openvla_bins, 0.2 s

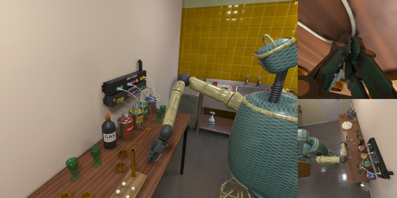R 13 415 1092, -43 87 25, 19 36 -91, 4. Base. Camera 804, 1 -94 -35

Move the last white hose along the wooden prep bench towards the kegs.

127 130 124 128 128 128 63 128 128 128
